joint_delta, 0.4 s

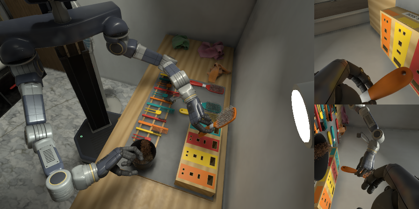R joints 9 67 -27 42 103 -81 -128, 660 19 223, 53 70 -47, -61 70 36, 34, tips 15 22 124, 23 71 125, 6 71 125, -10 41 66, -21 39 60. L joints 58 64 -64 90 36 -51 -47, 663 365 207, 66 59 -48, -66 75 2, 19, tips 15 -28 124, 23 -63 125, 6 -61 125, -10 -42 56, -22 -42 51. Torso joints 510. Base. Camera 884 -60 850, -52 35 -78, 51 86 4

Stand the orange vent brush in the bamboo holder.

R500499500501500500500499t500500500m500500500r500500499l500500500 L305475520336206624603485t503469488i498514495m499514493r500500500l501501501 B500500500
